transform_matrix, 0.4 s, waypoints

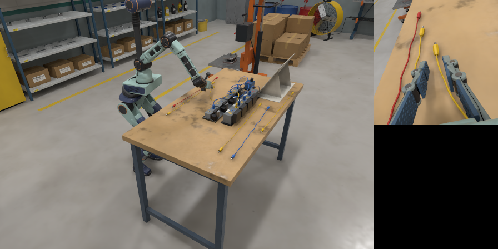R 538 156 50, 0 86 -50, 100 -1 -2, 29. Base. Camera 1185 -1739 944, -35 77 -53, 92 40 -2
matrix: 0.020 1.000 -0.003 0.538 0.504 -0.007 0.863 0.156 0.863 -0.019 -0.504 0.050; gripper: 0.029
base: 0.000 0.000 0.000

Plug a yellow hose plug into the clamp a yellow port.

matrix: 0.033 0.999 0.019 0.538 0.504 -0.033 0.863 0.178 0.863 -0.019 -0.504 0.047; gripper: 0.024
